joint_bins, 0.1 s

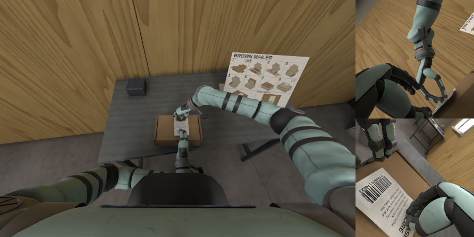R joints 59 36 -66 88 103 -61 -20, 448 -19 887, 0 0 -100, 2 100 0, 2, tips 13 33 102, 18 46 103, 4 48 103. L joints 27 11 -88 101 -30 -125 131, 339 -21 915, 86 10 -50, -50 -1 -86, 34, tips 13 -16 104, 18 -62 106, 4 -63 106. Torso joints 308. Base. Head 0 53. Camera 96 -1 1425, 55 0 -83, 0 -100 0

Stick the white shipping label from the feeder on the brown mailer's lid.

127 130 128 132 126 129 131 38 128 128 128 128 128 128 128 128 128 125 127 123 135 129 118 128 116 128 130 128 128 126 128 128 127 128 128 128 128 128 128 128
